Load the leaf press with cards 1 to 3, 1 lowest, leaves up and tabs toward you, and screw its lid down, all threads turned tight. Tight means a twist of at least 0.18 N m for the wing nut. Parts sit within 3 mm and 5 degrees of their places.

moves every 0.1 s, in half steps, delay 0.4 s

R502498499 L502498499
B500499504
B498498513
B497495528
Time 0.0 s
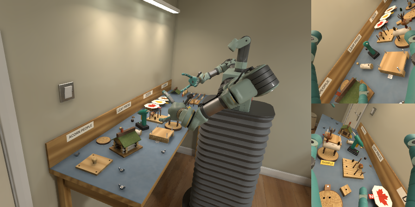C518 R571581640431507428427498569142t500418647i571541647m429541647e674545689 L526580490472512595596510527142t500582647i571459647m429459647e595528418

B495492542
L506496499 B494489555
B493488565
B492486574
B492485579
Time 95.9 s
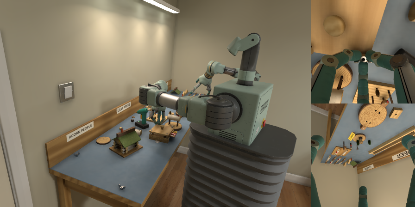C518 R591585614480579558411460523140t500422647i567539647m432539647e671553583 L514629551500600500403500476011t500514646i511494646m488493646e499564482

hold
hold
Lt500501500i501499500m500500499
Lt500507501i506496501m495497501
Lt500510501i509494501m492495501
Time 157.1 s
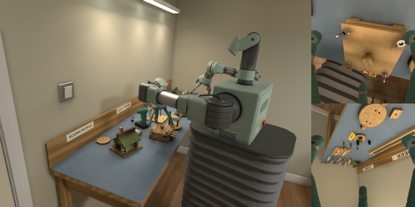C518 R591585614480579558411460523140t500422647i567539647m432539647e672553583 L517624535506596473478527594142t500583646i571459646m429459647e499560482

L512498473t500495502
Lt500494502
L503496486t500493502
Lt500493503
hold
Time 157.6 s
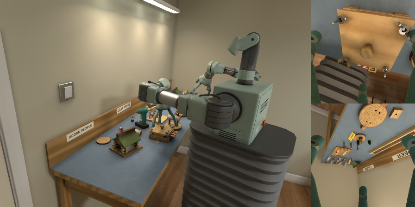C518 R591585614480579558411460523140t500422647i567539647m432539647e672553583 L522624534506596473478527594142t500588645i571459646m429459647e498560482

Lt500495502
Lt500495502
hold
hold
hold
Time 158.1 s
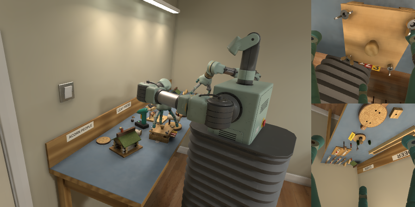C518 R591585614480579558411460523140t500422647i567539647m432539647e672553583 L523624531506596473479527594142t500583646i571459646m429459647e497560480

L496498491
L491498484
L486498482t500499500
L479498487
L475498491t500501500
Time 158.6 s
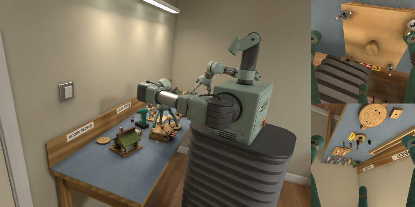C518 R591585614480579558411460523140t500422647i567539647m432539647e671553583 L523624531506596473479527594142t500580647i571459646m429459647e497560480

L472498497
L472498501t500502499
L472498506t500502499
L475498513t500504498
L482498519t500505498
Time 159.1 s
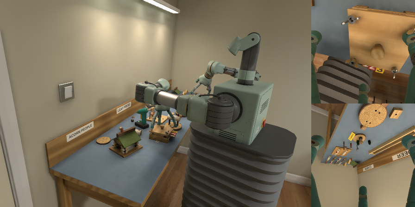C518 R591585614480579558411460523140t500422647i567539647m432539647e671553583 L520624529506596473479527594142t500579648i571459646m429459647e495560478

L492498523t500506498
L501498523
L511496519t500505498
L516496513t500504498
L522496506
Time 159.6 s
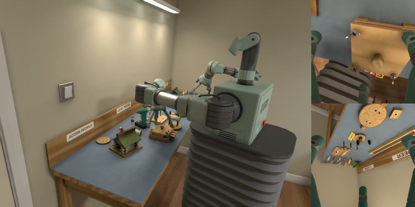C518 R591585614480579558411460523140t500422647i567539647m432539647e671553583 L514624532506596473479528594142t500579647i571459646m429459647e496561479

L527498502
L530498498
L529498492
L527496486t500499500
L522496480t500498501
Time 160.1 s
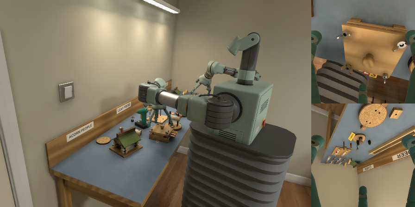C518 R591585614480579558411460523140t500422647i567539647m432539647e672553583 L516624535506596473478528594142t500583646i571459646m429459647e498561482

L516496476t500496502
L510498472
L501498471t500494502
L493498475t500494502
L483498481t500493503
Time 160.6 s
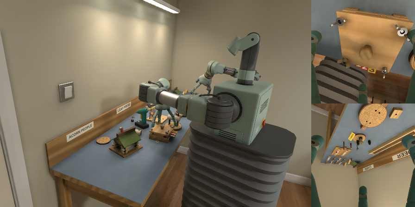C518 R591585614480579558411460523140t500422647i567539647m432539647e672553583 L522624534505596473478527594142t500586644i571459646m429459647e499560482

L477498488
L473498492t500495502
L467500494t500496502
L465500500
L471500508t500501500
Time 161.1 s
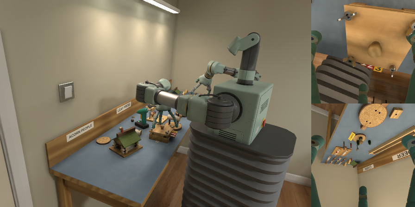C518 R591585614480579558411460523140t500422647i567539647m432539647e672553583 L522624530506596474479527594142t500584646i571459646m429459647e495560479

L476498515t500503499
L485498520t500504498
L494498522t500506497
L501498523t500506497
L512498517t500507497
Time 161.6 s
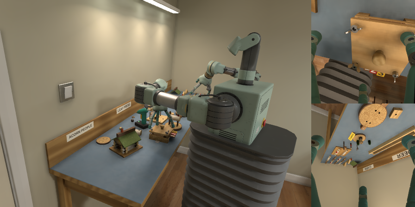C518 R591585614480579558411460523140t500422647i567539647m432539647e671553583 L516624530506596473480527594142t500577649i571459646m429459647e494561477

L518496512t500506498
L523496503
L527496502
L528496494
L530496489
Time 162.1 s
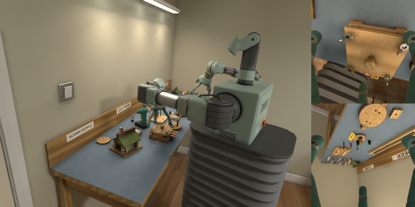C518 R591585614480579558411460523140t500422647i567539647m432539647e671553583 L514624535506596473479528594142t500581647i571459646m429459647e498561481

L526496485t500499500
L520498481
L512498477t500496502
L507498475t500495502
L502496475t500493503
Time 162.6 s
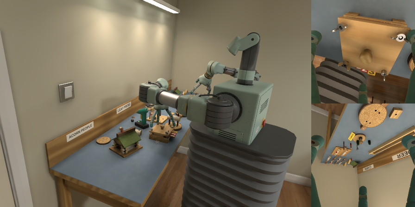C518 R591585614480579558411460523140t500422647i567539647m432539647e672553583 L519624535506596473478527594142t500586645i571459646m429459647e499561482

L501496476t500491504
L498496481t500489505
Lt500487505
Lt500485506
Lt500484506
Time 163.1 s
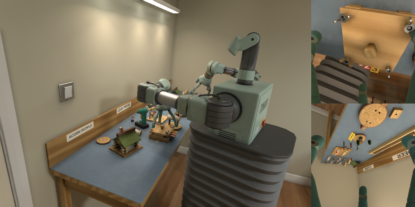C518 R591585614480579558411460523140t500422647i567539647m432539647e672553583 L522624532506596474478527594142t500589643i571459646m429459647e497560480

Lt500483507
Lt500482507
Lt500482507
Lt500482506
hold
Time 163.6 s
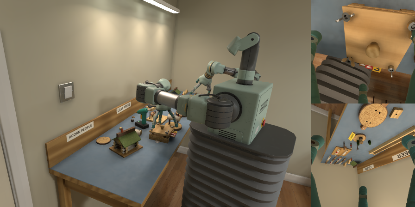C518 R591585614480579558411460523140t500422647i567539647m432539647e672553583 L522624531506596474479527594142t500589644i571459646m429459647e496560479

Lt500484505
hold
Lt500492502
L499498498t500508497
L505498511t500512496
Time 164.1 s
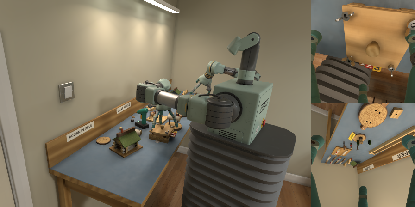C518 R591585614480579558411460523140t500422647i567539647m432539647e671553583 L522624531506596474480527594142t500582647i571459646m429459647e496560479

L508492523t500512496
L507472525500496500500t500513496
L502450519503492501500t500516495
L499450507503478501500t500508497
L496466495503468503500t500500499
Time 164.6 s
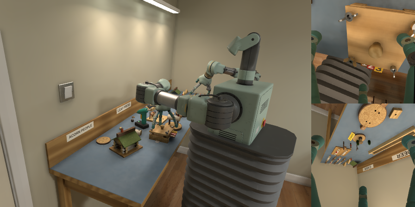C518 R591585614480579558411460523140t500422647i567539647m432539647e671553583 L522624530506596473479527594141t500571650i571459646m429459647e496560479

L496480491506458504500t500497501
L494486492506454504500
L495486493506454504500
L498490494503454503500
L498490494503454503500
